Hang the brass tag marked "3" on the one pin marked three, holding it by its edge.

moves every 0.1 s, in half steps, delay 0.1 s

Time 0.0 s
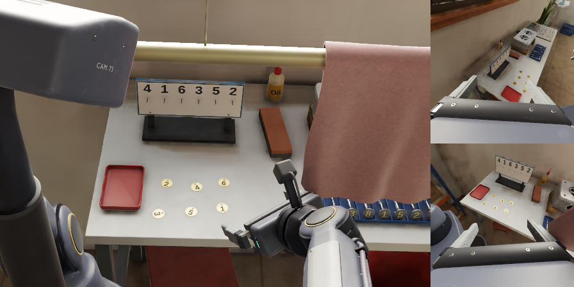C544 R525676399469564570585485551110e528607287 L433644460571556542552498414110e425603366

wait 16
R485522496500496500460
R469548492498492500460
R453570492498488502460
R443580499496486502500 L500498498
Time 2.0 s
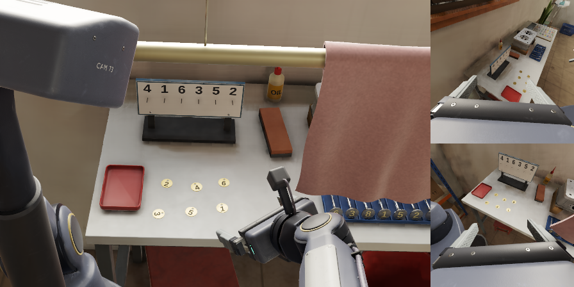C544 R521681398467564569583486553110e529606289 L433645460571556542552498414110e425603366

R438580517496486502460
R436574540495488505460
R438564556495492507461
R440556568495494507500 L500500500
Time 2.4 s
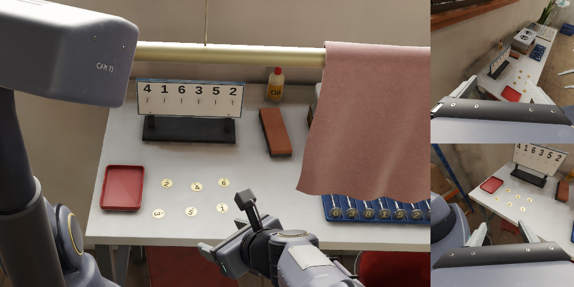C544 R509697402459566564578489561070e536604309 L433644460571556542552498414110e425603366

R440548574495496507500
R442544573497496506500
R449538566497496506500
R456532558497496506500
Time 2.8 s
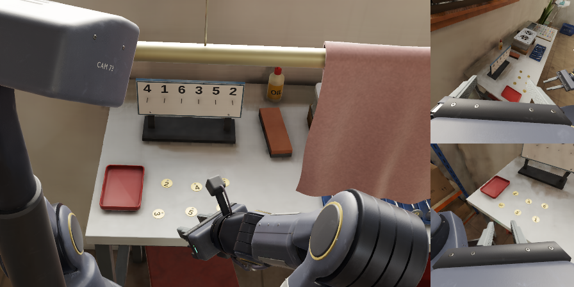C544 R496709416454566559576496565037e542609336 L433645460571556542552498414110e425603366

R469520544
R479512531500500502500
R490504515
R497502506
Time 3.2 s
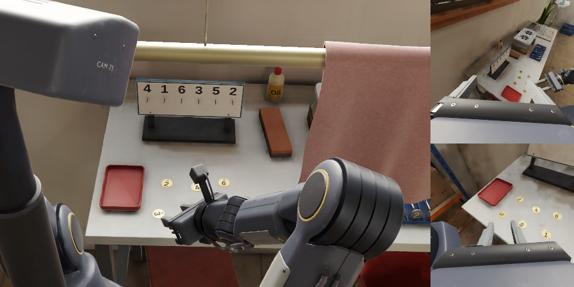C544 R488715426451566557575500566037e541614351 L433645460571556542552498414110e425603366

hold
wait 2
R500498498
R498500500
R491504507
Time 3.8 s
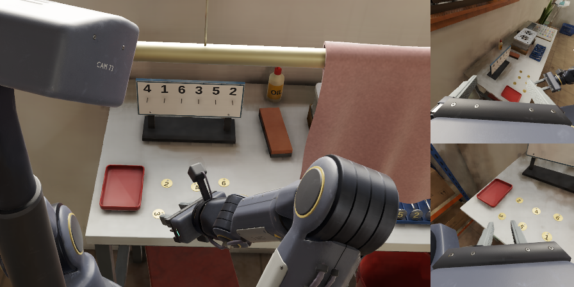C544 R488715427451566557575500566037e540615352 L433645460571556542552498414110e425603366

R482508516
R477514525
R473518529
R474520531
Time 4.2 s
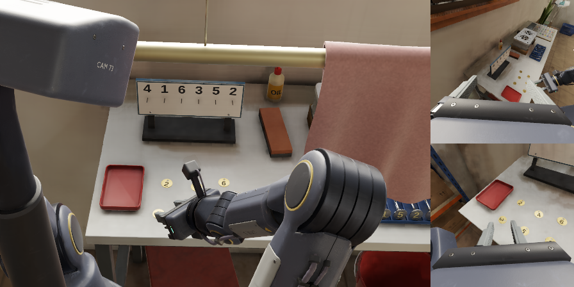C544 R485717431450566557575500566037e538616357 L433645460571556542552498414110e425603366

R475520527
R482522518
R491522509
R496516502
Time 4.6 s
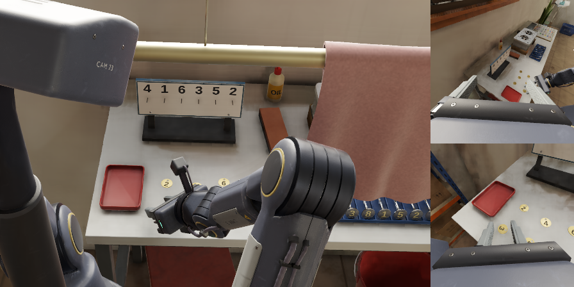C544 R480722437450566557575500566037e531619365 L433645460571557542552498414110e425603366

R500510498
R500508498
R500504498
R500502498
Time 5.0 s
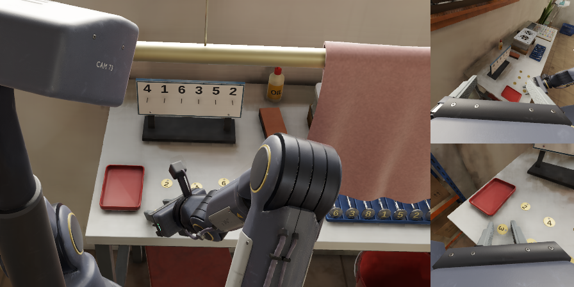C544 R479725437450566557575500566037e529621367 L433645460571556542552498414110e425603366

hold
hold
R500502498500500500484
hold
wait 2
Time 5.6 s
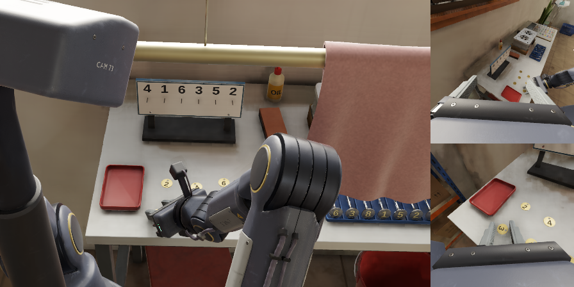C544 R479725437450565557575500566025e529621367 L433645460571556542552498414110e425603366

hold
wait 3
R502494500504496496500
R504484504507492491500
R505468507512490486500
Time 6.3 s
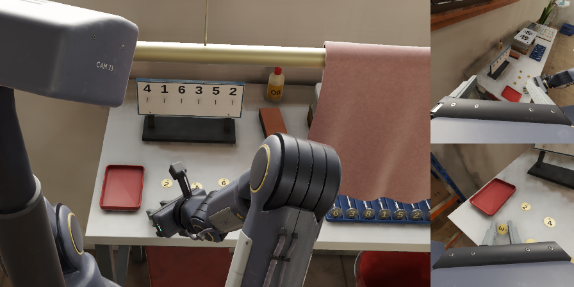C544 R479725437450565557575499567024e529620367 L433645460571556542552498414110e425603366

R507458511518488484500
R515456520521490477500
R522460532523494471500
R525466539522498467500
